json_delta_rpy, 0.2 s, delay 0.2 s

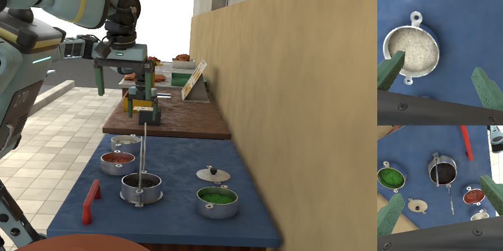R 429 -233 364, 5 24 -97, -98 18 0, 110. L 441 414 148, 1 0 -100, 95 -30 1, 97. Base. Camera 527 -1202 540, 7 97 -25, 100 -5 6

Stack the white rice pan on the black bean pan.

{"left": {"position": {"x": -3.4, "y": -14.3, "z": -27.5}, "grip": 0.32}}
